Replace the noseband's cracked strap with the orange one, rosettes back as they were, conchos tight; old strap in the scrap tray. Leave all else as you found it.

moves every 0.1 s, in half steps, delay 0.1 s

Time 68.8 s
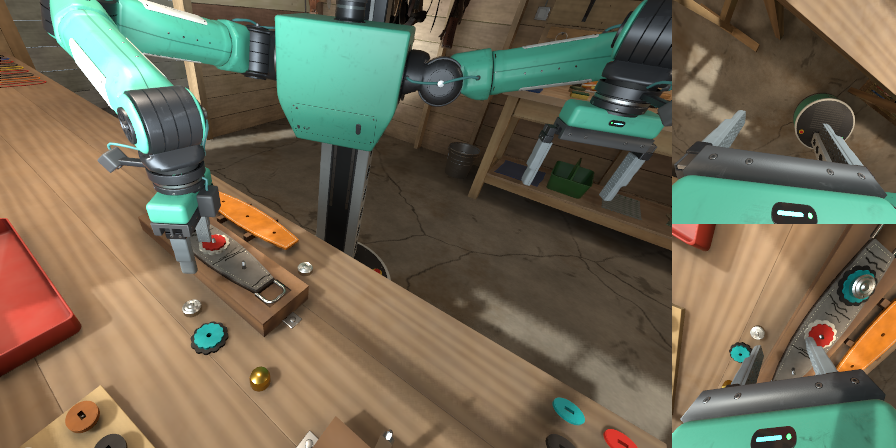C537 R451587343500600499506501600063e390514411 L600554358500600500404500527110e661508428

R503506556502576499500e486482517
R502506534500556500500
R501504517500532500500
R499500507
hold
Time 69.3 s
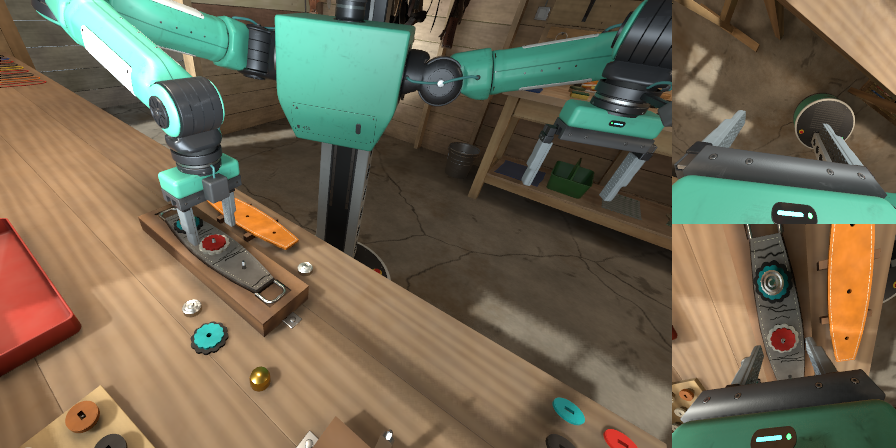C537 R452588356500600500562501579063e386508416 L600554358500600500404500527110e661508428

hold
hold
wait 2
R499506503
R498514501
R498522501
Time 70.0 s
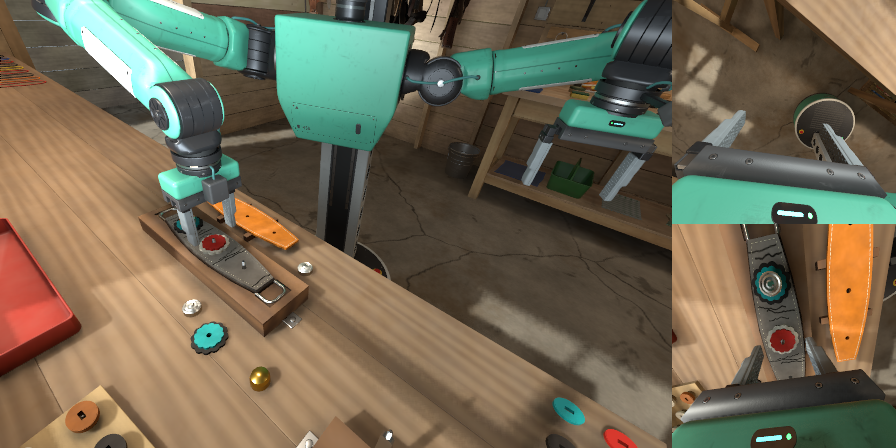C537 R452589356500600500562500578063e386509416 L600554358500600500404500527110e661508428

R498524501
R499522503
R499514503
R499510503
R499506503
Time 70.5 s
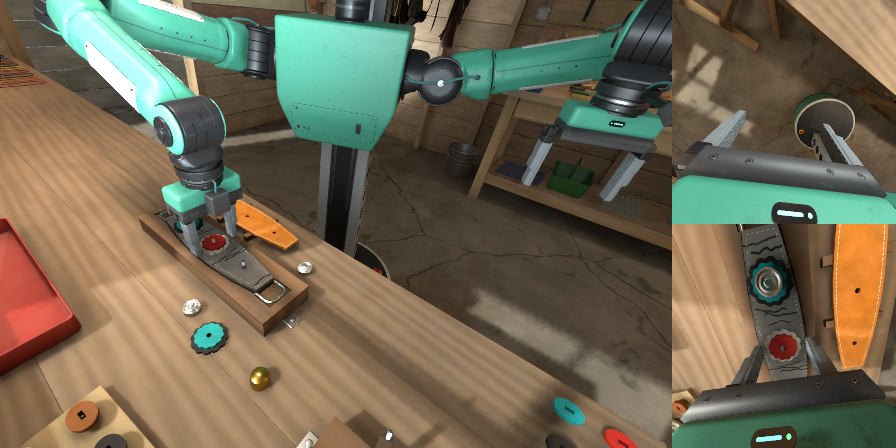C537 R452594355500600500562500578063e386512414 L600554358500600500404500527110e661508428

hold
hold
R499498503500500500495
hold
R499498503500500500495
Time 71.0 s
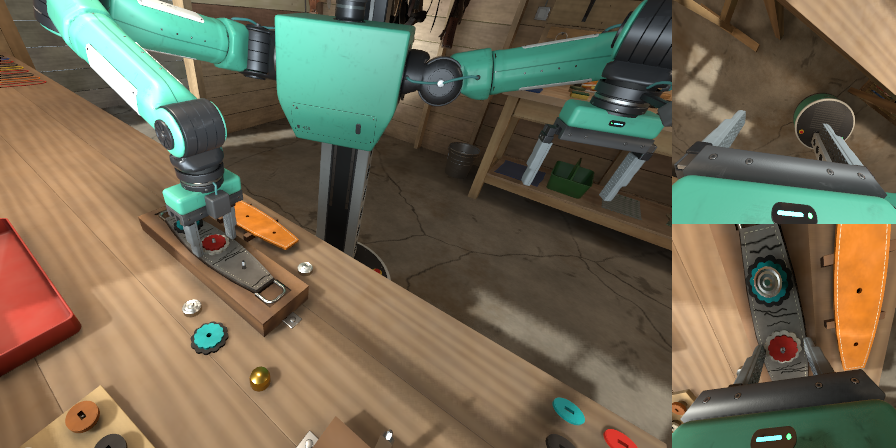C537 R452595355500600500562500578058e386512414 L600554358500600500404500527110e661508428

hold
R499500503500500500495
hold
R499500503500500500495
hold
R499500503500500500495
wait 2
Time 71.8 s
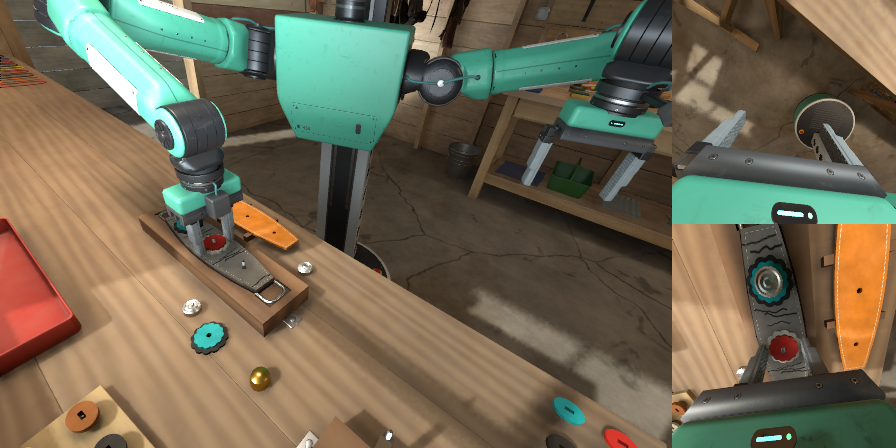C537 R452595355499600500562500578049e386512414 L600554358500600500404500527110e661508428

R499490503500500500505
R499482503
R499470503
R496466500
R485466487
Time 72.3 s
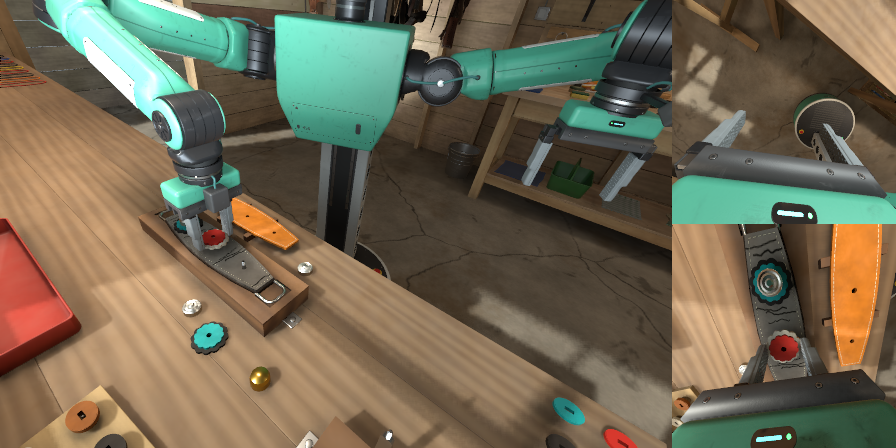C537 R452591355500600500562500578049e386511415 L600554358500600500404500527110e661508428

R473474468
R456486445
R443500431e509512490
R442524432
R450544441
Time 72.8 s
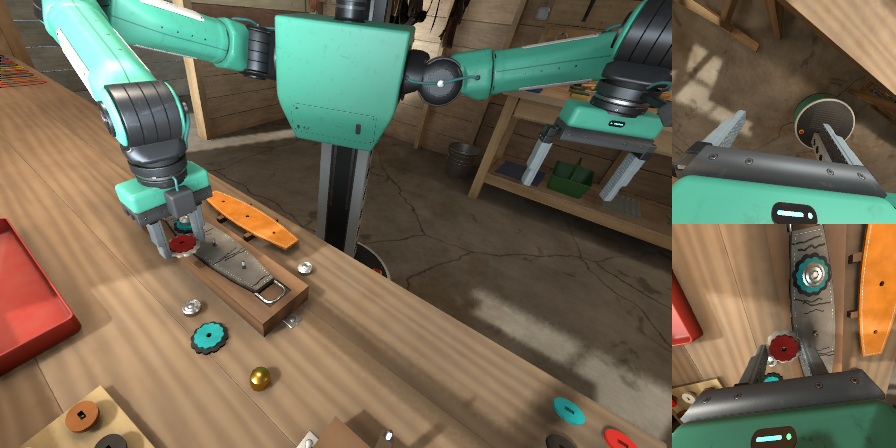C537 R442588343500600501562500578049e387511414 L600555358500600500404500527110e661508428

R465560461
R480562480
R491552495
R498536501
R499522503
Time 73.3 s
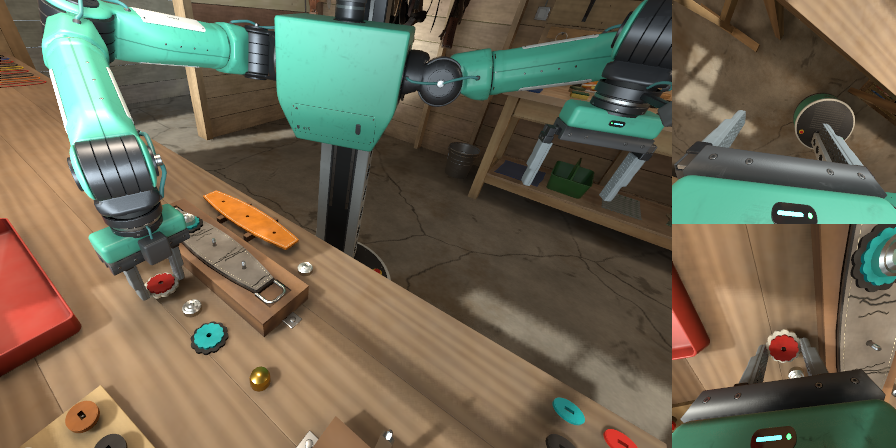C537 R436602335499600500562500578049e388520410 L600554358500600500404500527110e661508428

R499514503
R498508501
R499504503
R499502503
hold
hold
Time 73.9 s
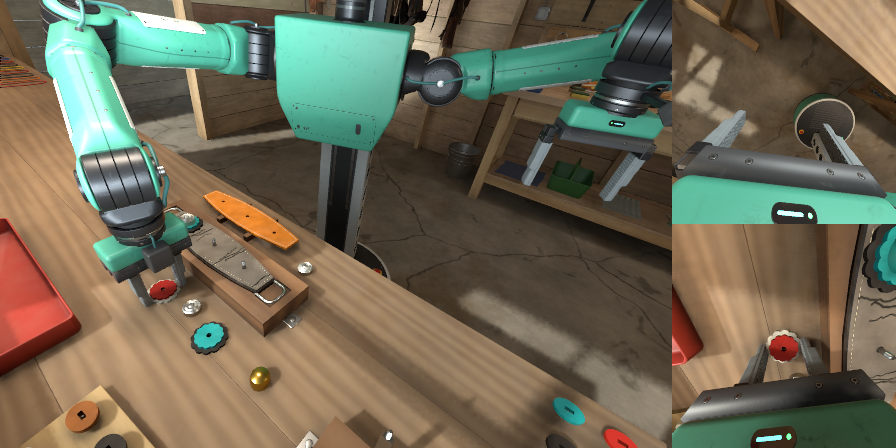C537 R436605335500600500562500578049e389523410 L600554358500600500404500527110e661508428

R499502503500500500515
hold
hold
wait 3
R499496503
R499490503
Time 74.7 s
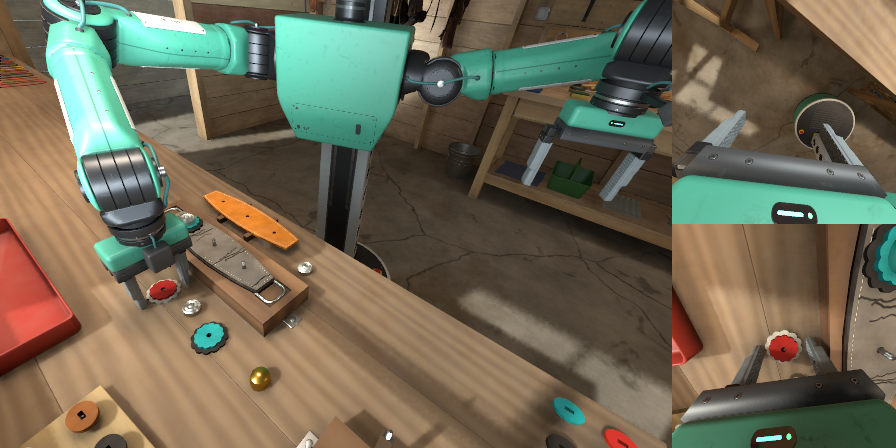C537 R436605335499600500562500578063e389523410 L600554358500600500404500527110e661508428

R499484503
R499480503499504498477
R499476503499522498500
R499470503500546500500
R499460507501574502500e506466504
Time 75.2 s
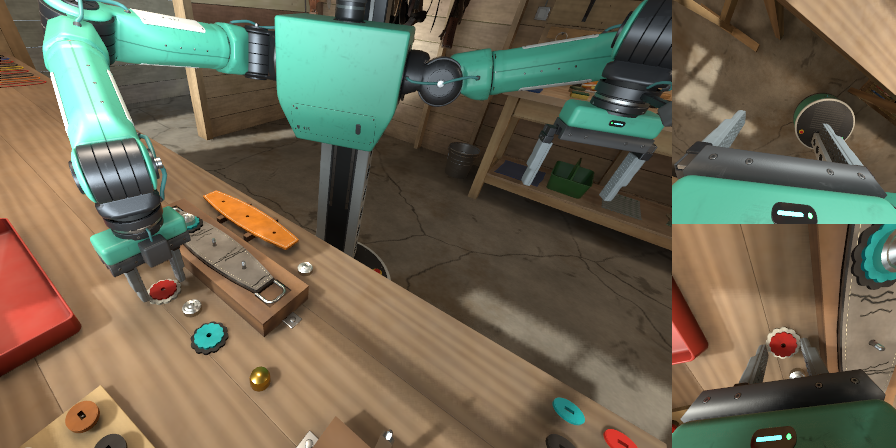C537 R436602335500600500567500574041e388521410 L600554358500600500404500527110e661508428

R499450513500596500500e503458507
R499440527498606501500e495450518
R497438543500610500500e488446527
R498448560500610500500
R497464573500610500500
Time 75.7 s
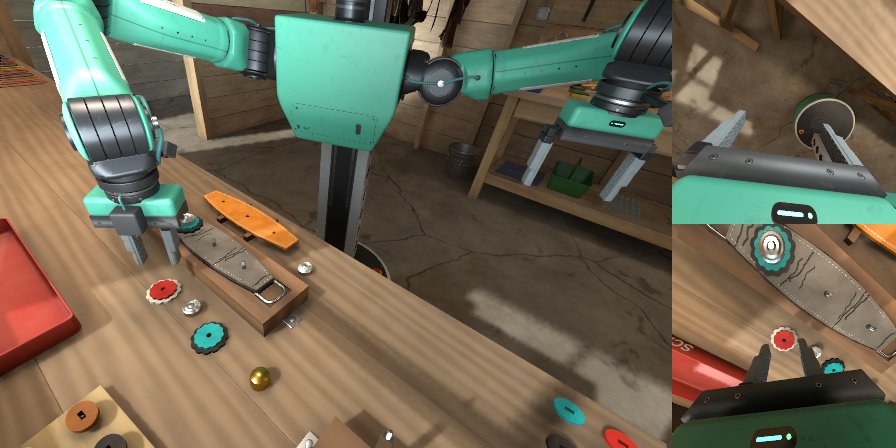C537 R436589340500600500600500498041e387509415 L600554358500600500404500527110e661508428

R498482580500610500500
R498492580503610501500e481460541
R496498571502610499500e489460535
R499500562500610500500e491472528
R498502551500608500500e482496523
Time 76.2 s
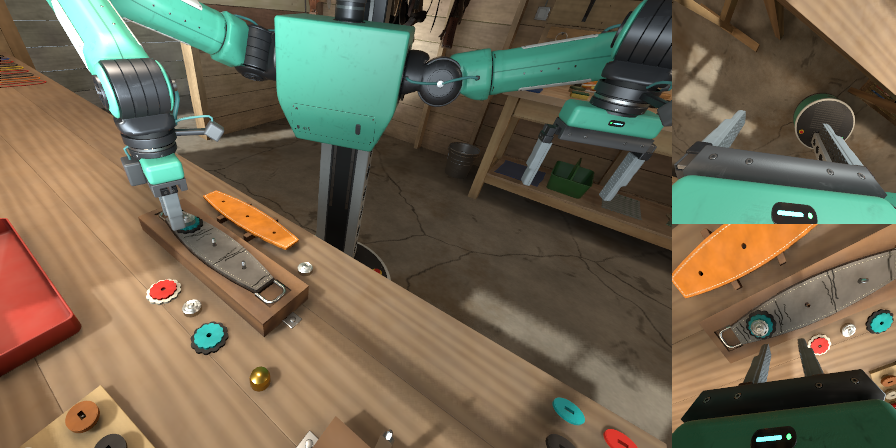C537 R436584361500600500543500410041e380495429 L600554358500600500404500527110e661508428

R499502542502606499500e488498516
R497504528502588499500e498492510
R498504516500564500500
R500502509500534500500
hold
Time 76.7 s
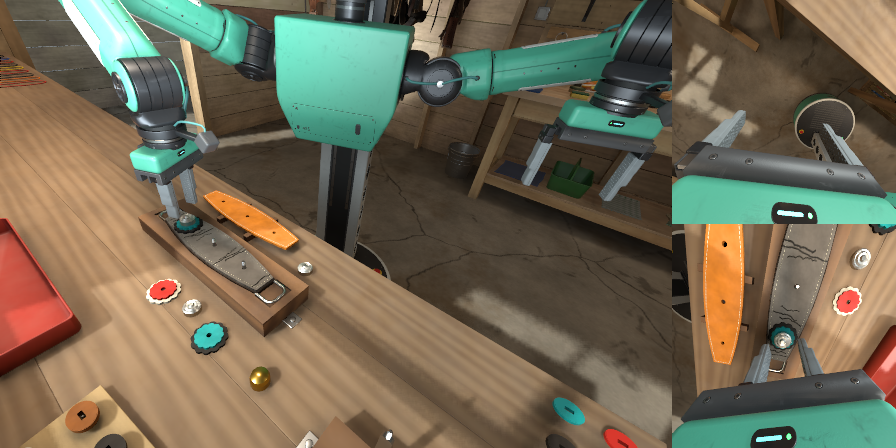C537 R435585368500600500471500404041e378494432 L600555358500600500404500527110e661508428

hold
R499498503500500500500
hold
hold
hold
R499506503500512500500
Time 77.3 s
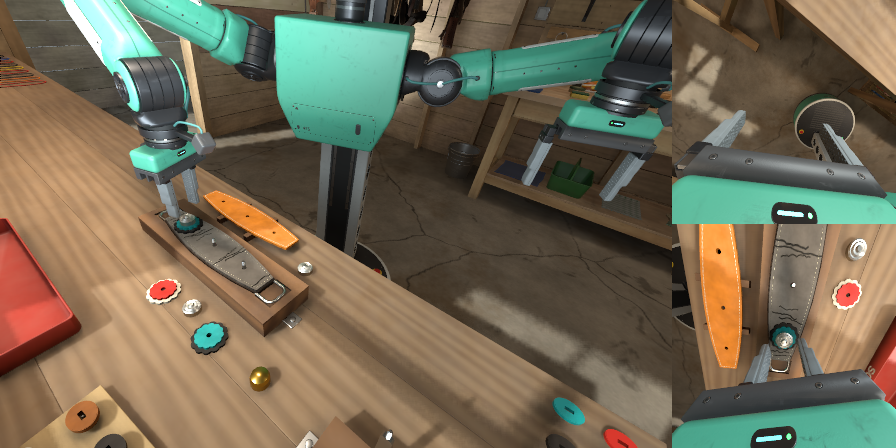C537 R436585369500600500466500406041e378493432 L600554358500600500404500527110e661508428

R497516503500524500500
R497524503500530500500
R499526503500528500500
R499522503500518500500
R499516503
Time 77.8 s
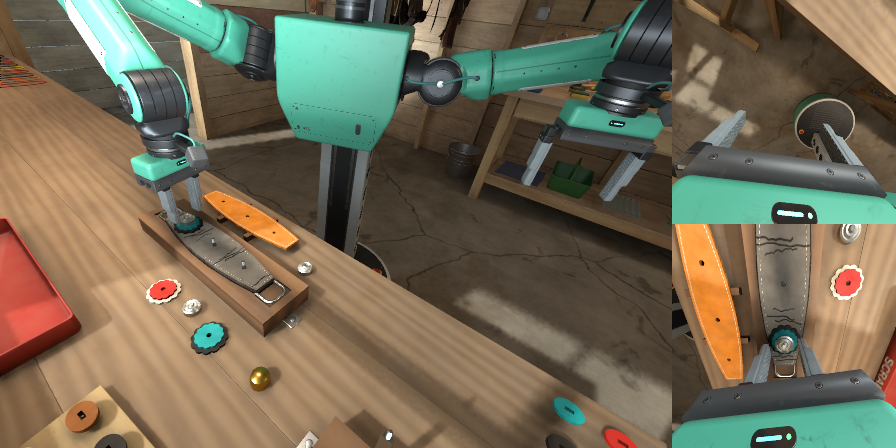C537 R436590369500600500449500414041e379494430 L600554358500600500404500527110e661508428

R499510503
R499506503
hold
hold
R499498503500500500460
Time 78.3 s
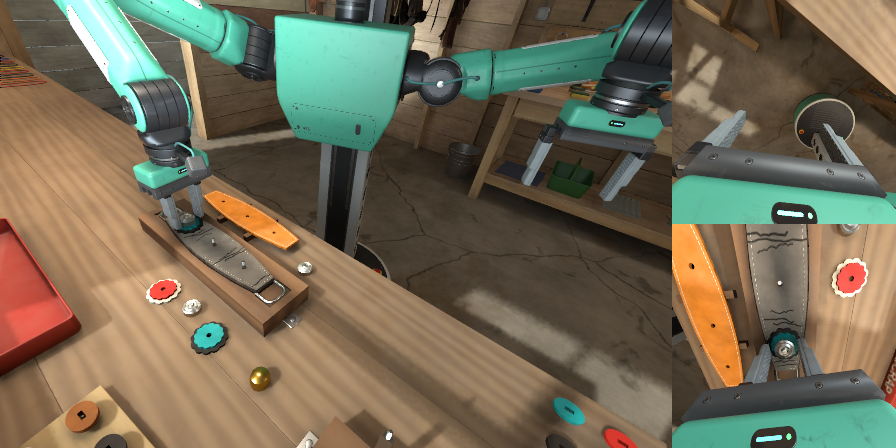C537 R436593369500600500447500415041e379495429 L600554358500600500404500527110e661508428

hold
hold
hold
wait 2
R499500503500450500500
R499500503500400500500
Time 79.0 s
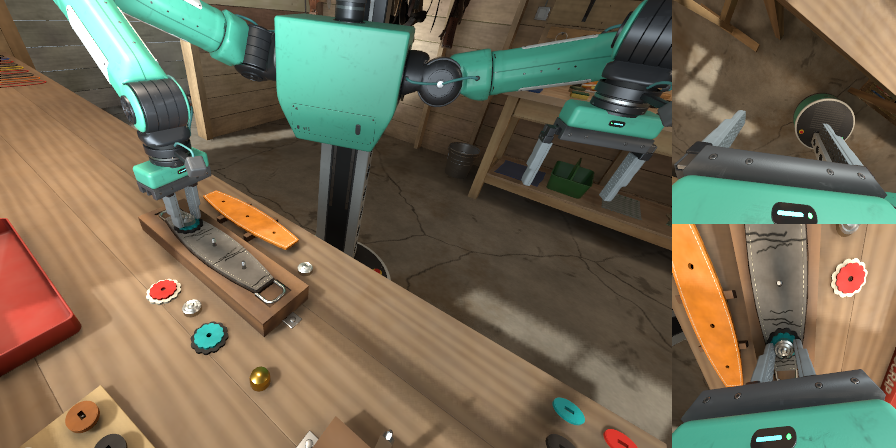C537 R435593368500600500447500415028e379495429 L600554358500600500404500527110e661508428

R499500503499378498500e486530497
R499500503501376497500
R500500504500376500500
R499500503500378500500e490524498
R499500503501378497500
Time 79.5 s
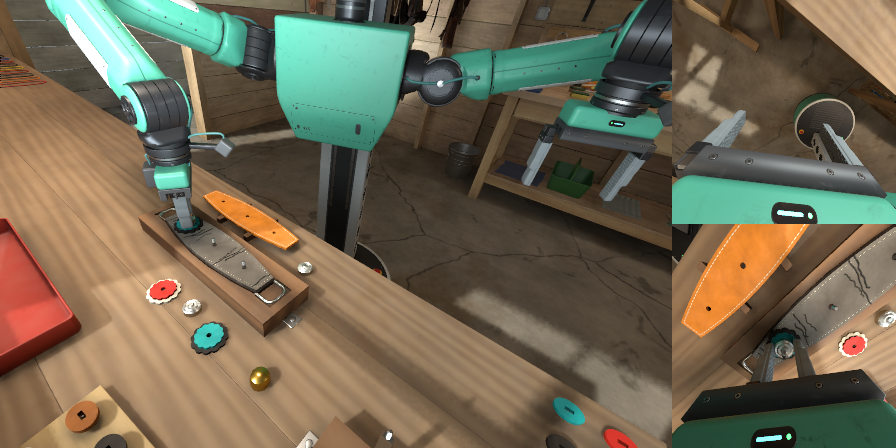C537 R435593369500600500545500410028e376502430 L600554358500600500404500527110e661508428

R499500503501378497500
R501500502500376500500e496520495
R501500502499376498500
R501500502499378498500e495518498
R501500502499378498500
